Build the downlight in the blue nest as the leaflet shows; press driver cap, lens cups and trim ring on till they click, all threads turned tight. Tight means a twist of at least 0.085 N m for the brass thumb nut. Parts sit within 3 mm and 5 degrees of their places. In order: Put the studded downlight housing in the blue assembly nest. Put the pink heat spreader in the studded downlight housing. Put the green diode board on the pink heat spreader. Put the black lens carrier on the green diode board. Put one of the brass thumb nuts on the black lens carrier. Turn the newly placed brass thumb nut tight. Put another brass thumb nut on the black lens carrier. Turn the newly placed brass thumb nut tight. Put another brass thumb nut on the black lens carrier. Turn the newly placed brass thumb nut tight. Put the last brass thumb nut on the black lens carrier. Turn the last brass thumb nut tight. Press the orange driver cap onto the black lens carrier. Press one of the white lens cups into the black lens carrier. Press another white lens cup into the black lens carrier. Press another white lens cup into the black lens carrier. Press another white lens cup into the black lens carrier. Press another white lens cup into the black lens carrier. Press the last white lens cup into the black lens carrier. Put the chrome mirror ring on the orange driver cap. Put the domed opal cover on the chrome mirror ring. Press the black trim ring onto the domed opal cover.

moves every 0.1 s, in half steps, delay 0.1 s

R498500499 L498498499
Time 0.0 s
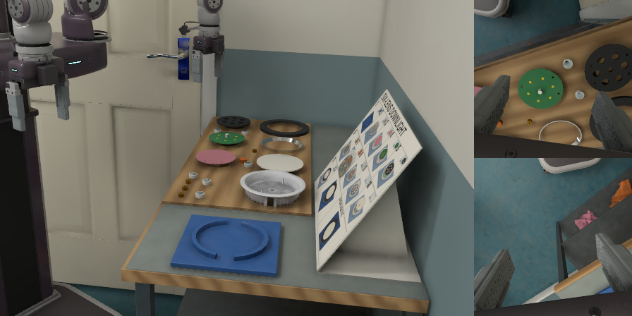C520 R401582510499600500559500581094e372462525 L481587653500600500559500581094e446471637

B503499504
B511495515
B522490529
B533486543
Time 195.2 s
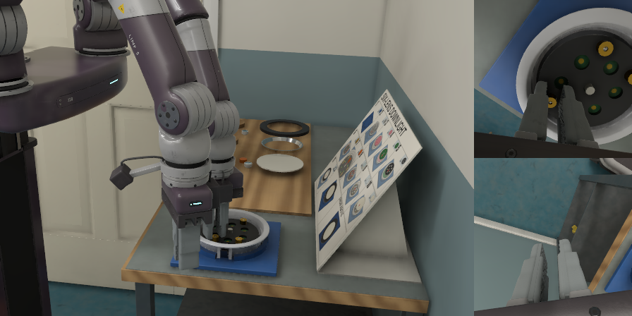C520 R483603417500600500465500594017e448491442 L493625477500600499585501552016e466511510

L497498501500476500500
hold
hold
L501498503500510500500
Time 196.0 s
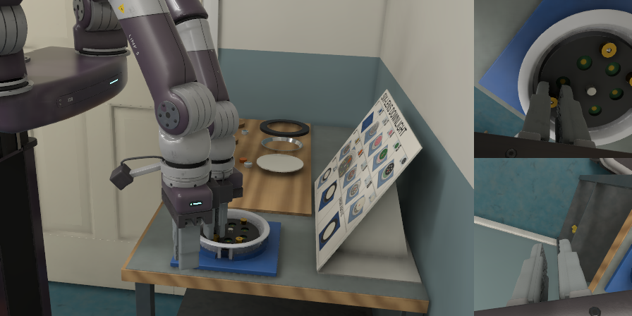C520 R483603417500600500465500594017e448491442 L494625477500600500597500522012e467512510

L508498503500618500500
L507498500500618500500
L507498497500620500500
L505498496500618500500
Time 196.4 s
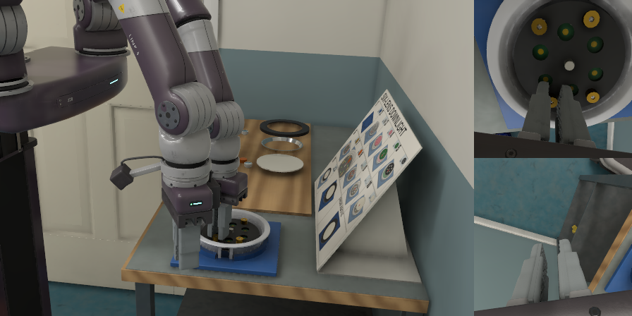C520 R483603417500600500465500594017e448491442 L496625477499600500579501438012e468513510

L503498495500620500500
L501498494500620500500
L500498493500618500500
L497498493500608500500
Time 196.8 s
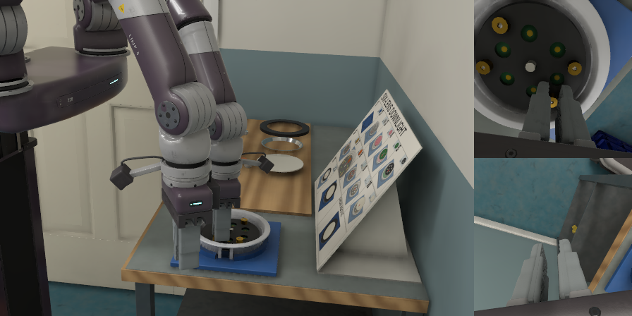C520 R483603417500600500465500594017e448491442 L496625475500600501500501400012e468514509

L498498496500568500500
L498498499500524500500
L499498502
hold
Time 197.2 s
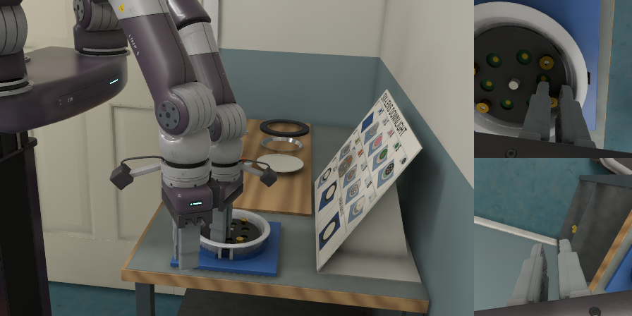C520 R483603417500600500465500594017e448491442 L496625474500600501460501408012e467515509

L499498502500500500510
L499498502500500500504
L499498502498492499500
L499498506500452500500
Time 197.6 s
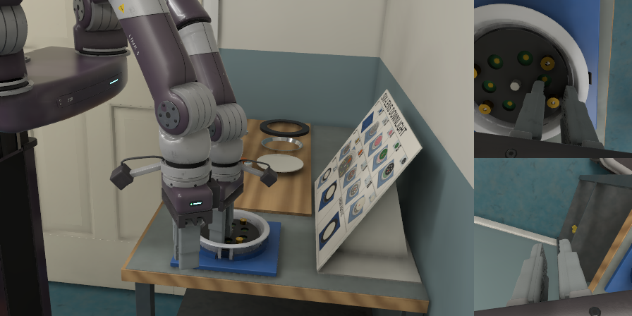C520 R483603417500600500465500594017e448491442 L496625474500600501460501408016e467515509

L498498511500408500500
L498498511500388500500
L497498512500384500500
L495498511500382500500
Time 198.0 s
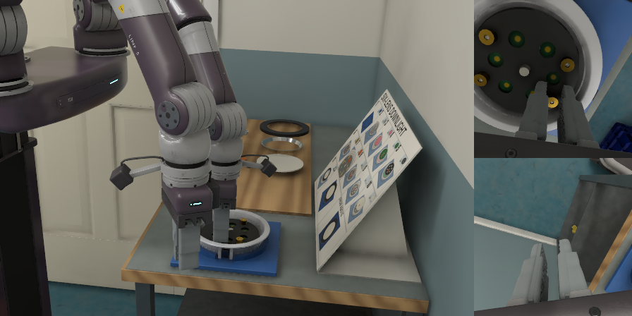C520 R483603417500600500465500594017e448491442 L496625475499600500526501404016e468514510

L494498510500382500500
L493498507500384500500
L491498506500384500500
L490498505500384500500
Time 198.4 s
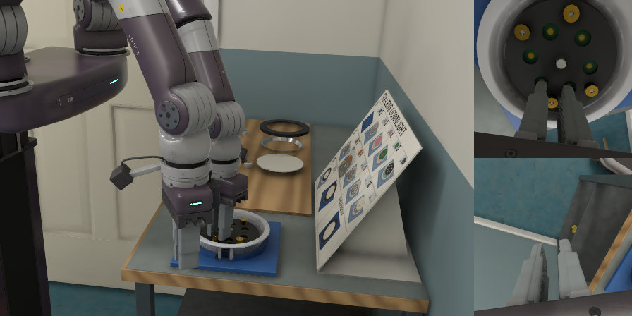C520 R483603417500600500465500594017e448491442 L495625477499600500591500459016e467512510

L489498503500386500500
L490498501499396502500
L491498499499408502500
L493498500500430500500
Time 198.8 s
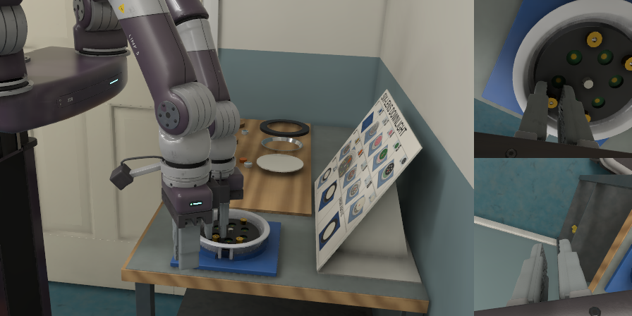C520 R483603417500600500465500594017e448491442 L493625477500600499592501539016e466511510

L496498500500452500490
L497498501500476500500
hold
hold
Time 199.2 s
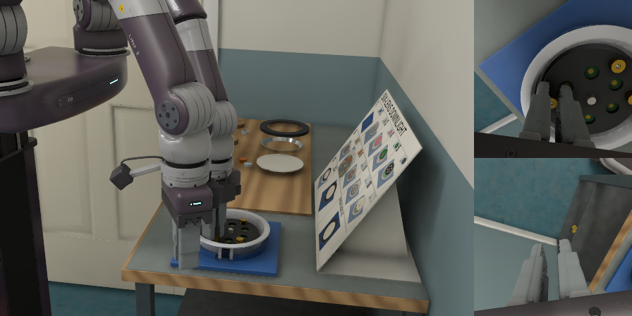C520 R483603417500600500465500594017e448491442 L493625477500600499576500565012e466511510

L501498503499510502500
L502498504499550502500
L506498506500594500500
L508498505500614500500
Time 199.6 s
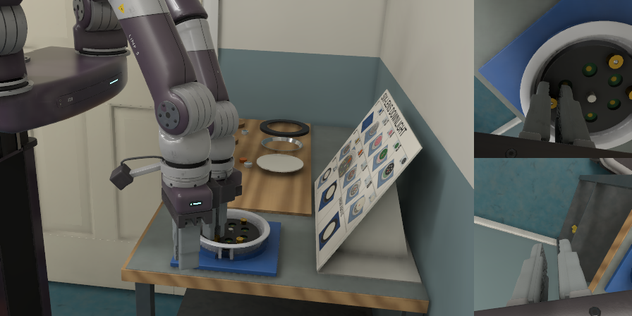C520 R483603417500600500465500594017e448491442 L493625477499600499590501543012e467512510

L508498503500618500500
L509498501498618499500
L507498500498618499500
L507498497498620499500
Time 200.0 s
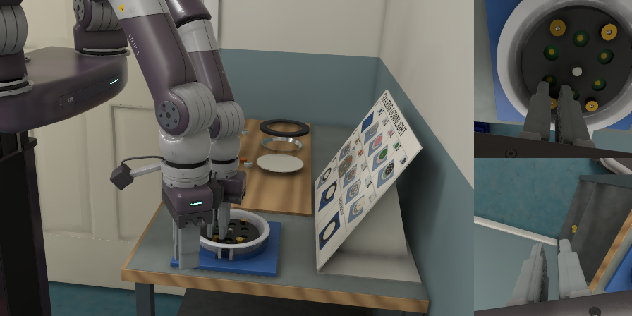C520 R483603417500600500465500594017e448491442 L495625477498600500590501457012e468513510

L505498496498620499500
L503498495498618499500
L501498494498618499500
L500498493498620499500
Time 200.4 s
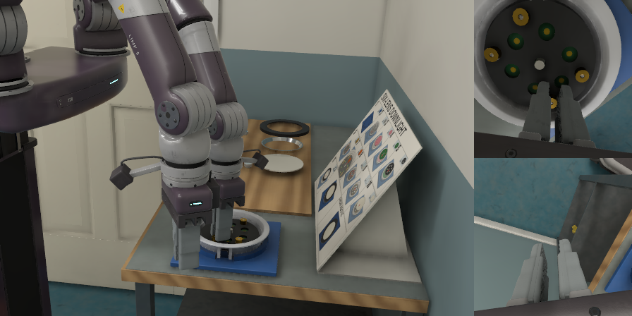C520 R483603417500600500465500594017e448491442 L496625476499600501523501403012e468514510

L500498493498610499510
L498498496498568499505
hold
hold
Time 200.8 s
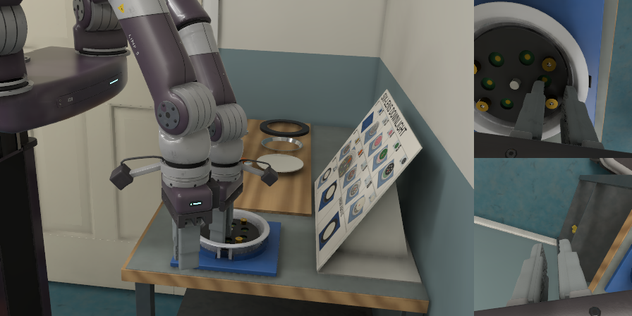C520 R483603417500600500465500594017e448491442 L496625474500600501460501409017e467515509

L499496502500492500500
L500496507500452500500
L501498510500406500500
L498500511500386500500
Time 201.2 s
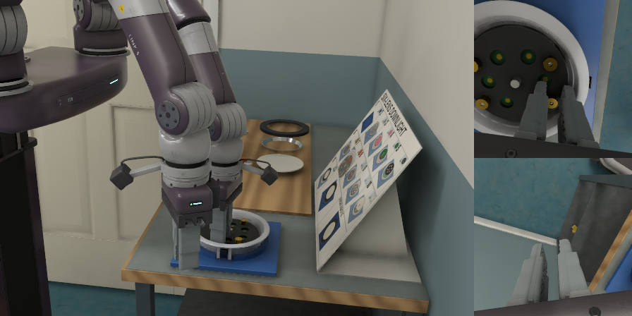C520 R483603417500600500465500594017e448491442 L496625475499600501483501401017e468514510

L495498511500382500500
L495498511500382500500
L494498510500382500500
L492498509500386500500
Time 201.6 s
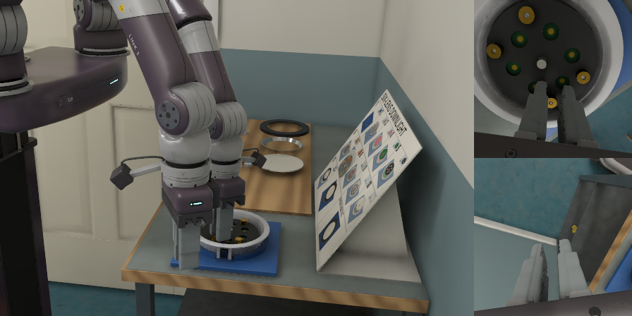C520 R483603417500600500465500594017e448491442 L496625476499600500566501425017e468513510

L491498506500386500500
L491498504500384500500
L489498503500384500500
L490498501500394500500
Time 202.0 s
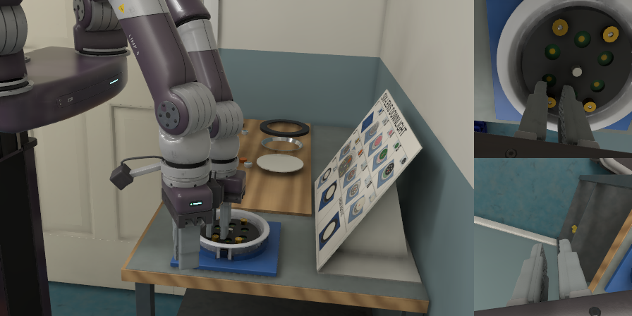C520 R483603417500600500465500594017e448491442 L494625477500600499600500502017e467512510

Re500502500 L491498499500408500500e501496491
L493498500499432502500
L496498500499454502490
L496500502500476500500
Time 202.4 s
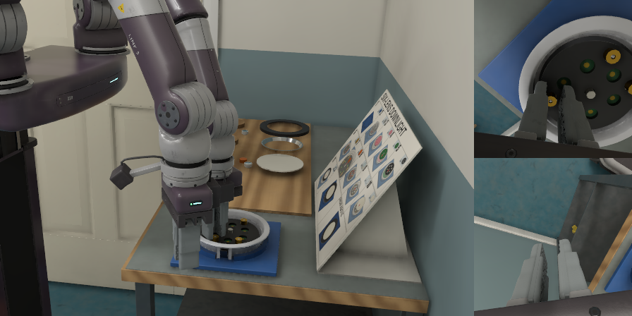C520 R483603417500600500465500594017e448491442 L493625477500600499580501559017e467511509

L499498502
hold
L499498502500508500500
L502498504500550500500
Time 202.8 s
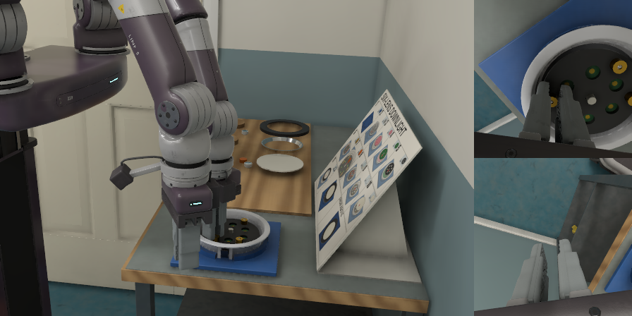C520 R483603417500600500465500594017e448491442 L493625477500600499577500564012e467511509

L506498506500594500500
L508498505500614500500
L510498504500620500500
L509498501500618500500
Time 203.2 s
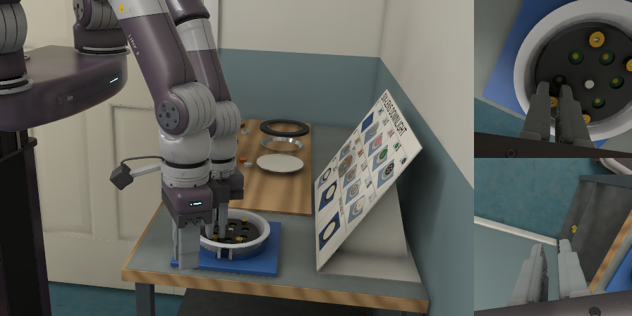C520 R483603417500600500465500594017e448491442 L494625477499600500600501501012e468512510

L507498500498620499500
L507498497498620499500
L507498497498614499500
L498498503500480500500
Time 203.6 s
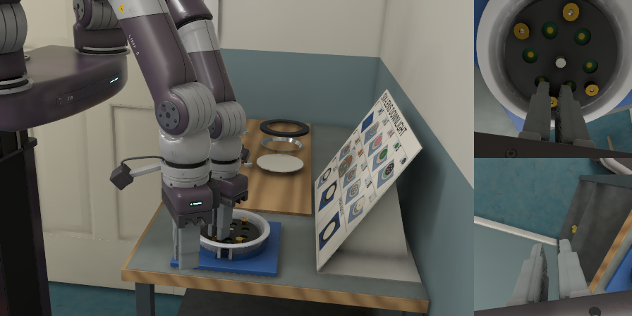C520 R483603417500600500465500594017e448491442 L496625476498600500563501423012e468513510

hold
hold
hold
hold
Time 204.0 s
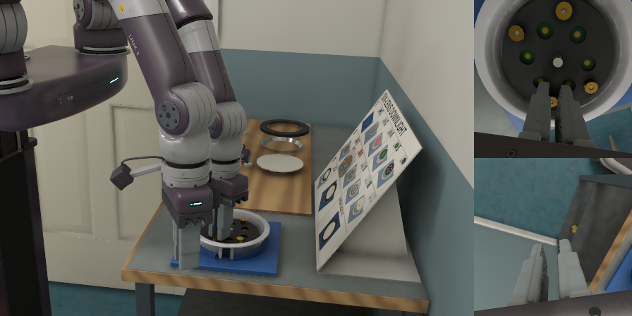C520 R483603417500600500465500594017e447491442 L496625477499600500577501436012e468513510

L499498502501522498500
L500500500499544497500
L503500499499554497500
L503500499500552500500
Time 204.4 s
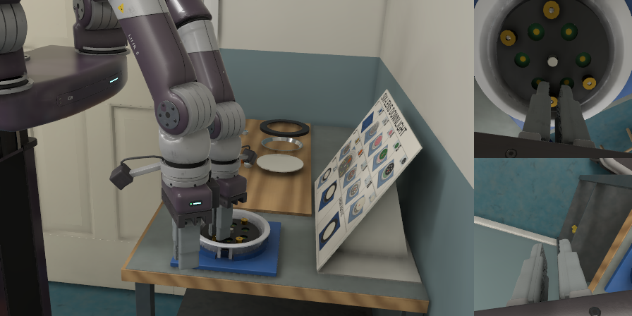C520 R483603417500600500465500594017e448491442 L496625476500600500558500419012e468513510

L498498503500484500500
hold
hold
hold
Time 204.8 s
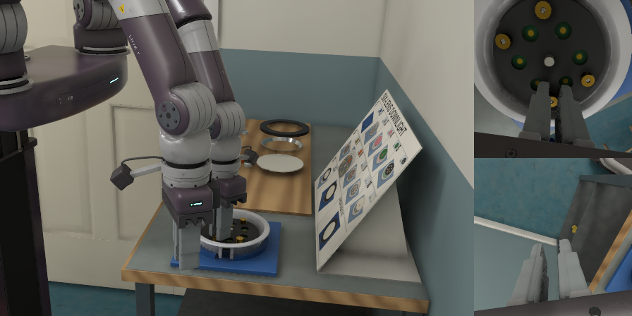C520 R483603417500600500465500594017e448491442 L496625476500600500564500423012e468512510

hold
L498498503500498500510
L498498503500498500505
hold
hold
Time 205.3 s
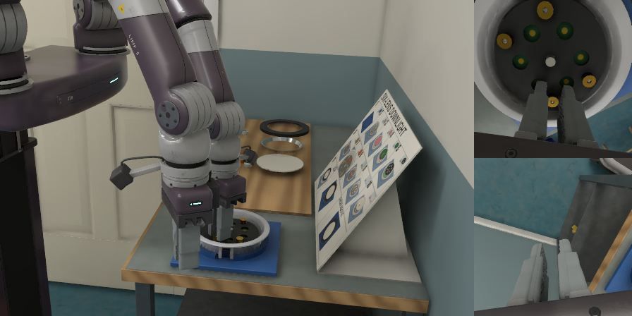C520 R483603417500600500465500594017e447491442 L496625477500600500564500423017e468512510

L500496500
L499490502
L499482506
L499472516
L502466534500496500500
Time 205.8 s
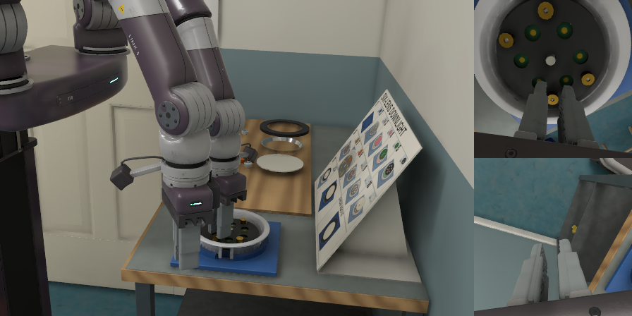C520 R483603417500600500465500594017e448491442 L496623477500600500564500423017e468509511

L506474563500490500500
L509484588500486500500
L511496608502484501500
L511502618502484501523
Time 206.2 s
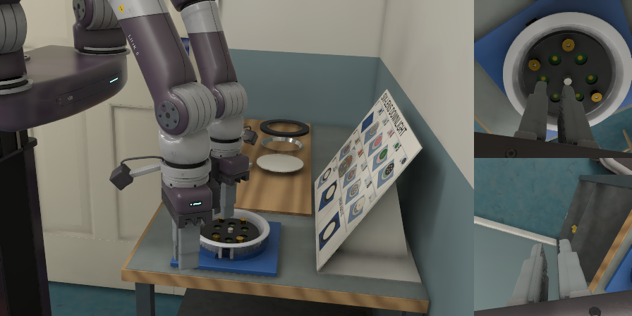C520 R483603417500600500465500594017e448491442 L498618492500600499570500429017e471500520

L511506622500484500500
L510506624500482500500
L510504624502482501500
L511504622503482499500
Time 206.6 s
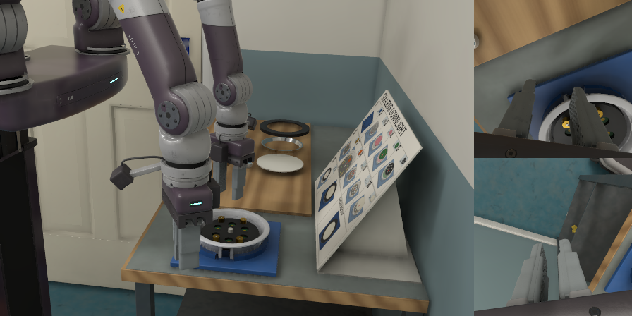C520 R483603417500600500465500594017e447491442 L500620518500600499579500438040e478497534

L511506622503482499500
L512504621502482501500
L511504622502482501500
L511504622503482499500
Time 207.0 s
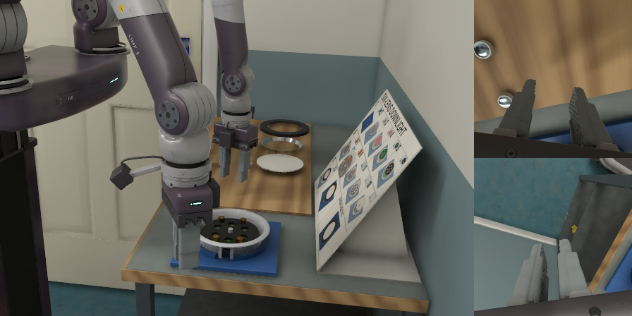C520 R483603417500600500465500594017e447491442 L503621543499600499586500450040e484496552

L512506625503482499500
L513506623503482499500
L513506623501482498500
L512504621501482498500
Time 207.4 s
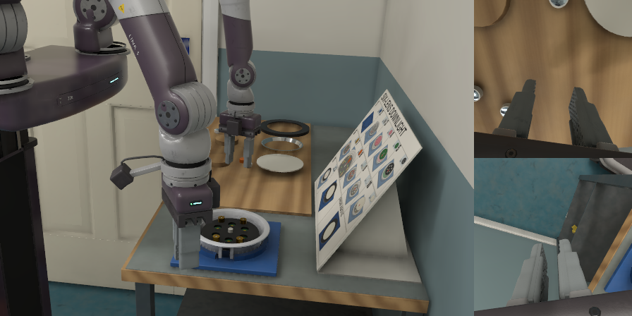C520 R483603417500600500465500594017e447491442 L505622569499600499592500462040e487497572

L510504617502484501500
L509504602503486499500
L506502574503490499500
L503500544503492499500
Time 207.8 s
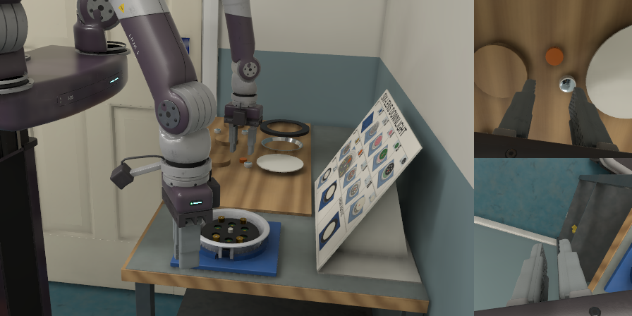C520 R483603418500600500465500594017e447491442 L508623592500600499596500472040e486499587

L502498520
hold
L499498502
hold
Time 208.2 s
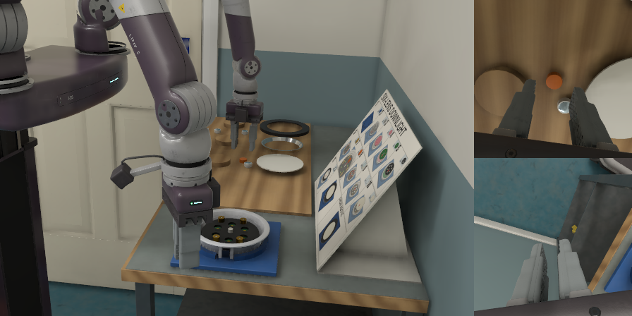C520 R483603418500600500465500594017e448491442 L508623596500600500597500475040e485499589

L499504502500500500490
L498514499
L498524499
L499532497
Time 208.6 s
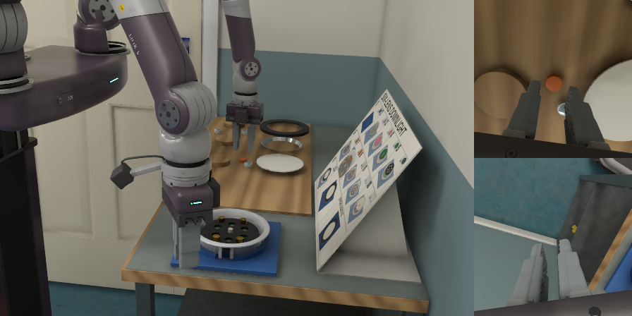C520 R483603418500600500465500594017e448491442 L508625596500600500597500475030e486502589

L498532499
L500522500
L497512501
hold
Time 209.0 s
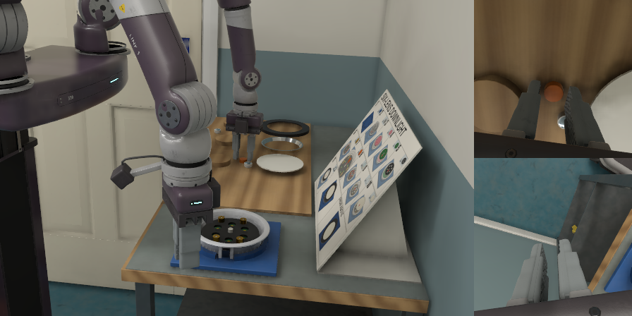C520 R483603418500600500465500594017e447491442 L508632596500600500597500475030e488507589

L498500499
hold
L500498500500500500470
hold
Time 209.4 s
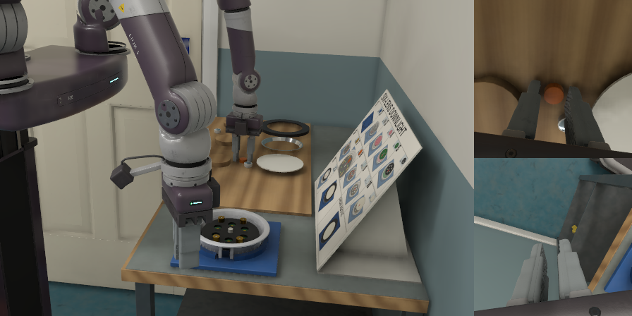C520 R483603418500600500465500594017e448491442 L508632596500600500597500475029e488508589

L497498501
hold
hold
hold
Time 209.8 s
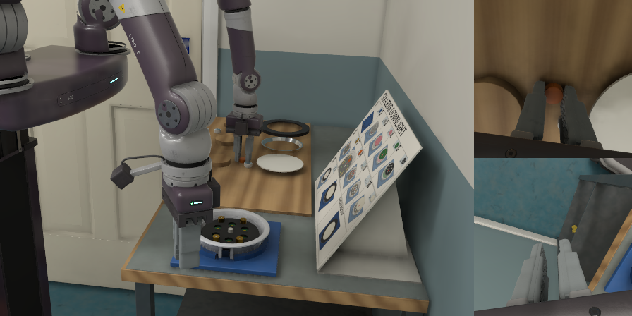C520 R483603418500600500465500594017e447491442 L508632596500600500597500475020e488508589

hold
hold
L498498499
L497498498
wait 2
L498488499
L497478493
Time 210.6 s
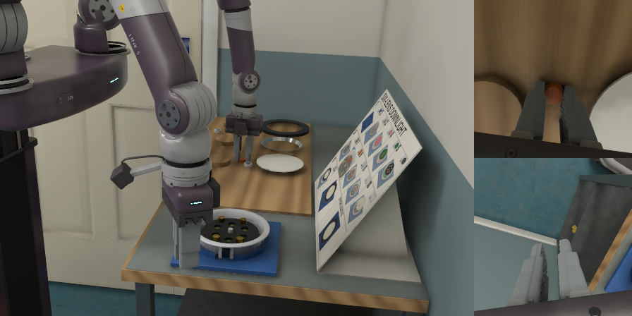C520 R483603418500600500465500594017e448491442 L508632596500600500597500475020e488507589

L495464474
L496456450
L493458420
L492470396
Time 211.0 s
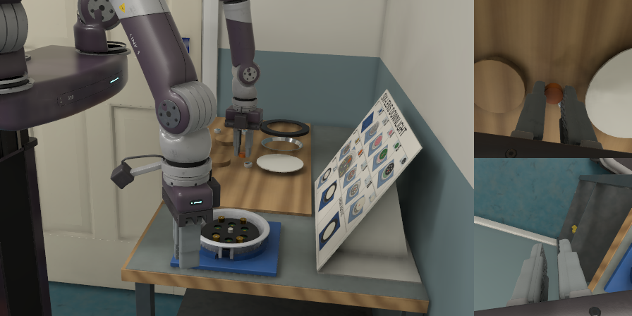C520 R483603418500600500465500594017e448491442 L508624588500600500597500475020e487499581

L491482382
L489494378
L490498376
L489500373
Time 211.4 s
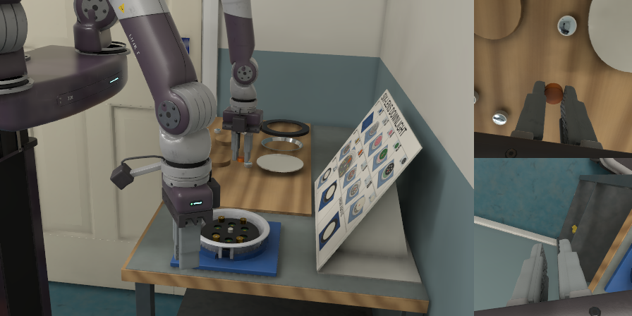C520 R483603417500600500465500594017e448491442 L506621563500600501597500475020e486496561

L489500373
L489500373
L489500373
L488500375
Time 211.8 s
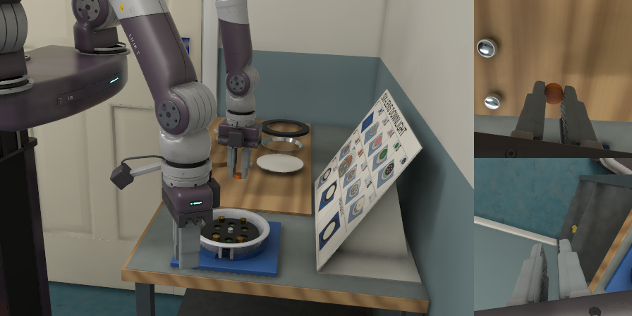C520 R483603417500600500465500594017e448491442 L504621536500600501597500475020e482498541

L489500373
L491498374
L490498376
L491500379
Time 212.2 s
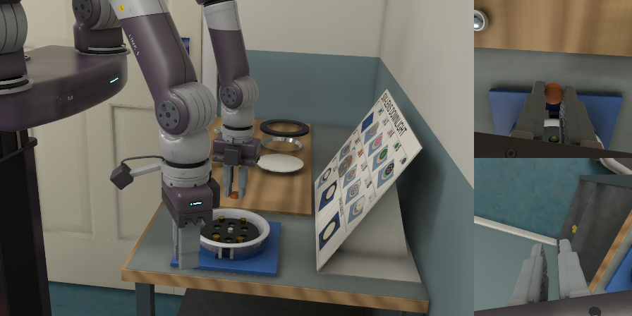C520 R483603417500600500465500594017e447491442 L503621508500600501597500475020e476502525

L491502390
L493504406
L494506437
L497504467
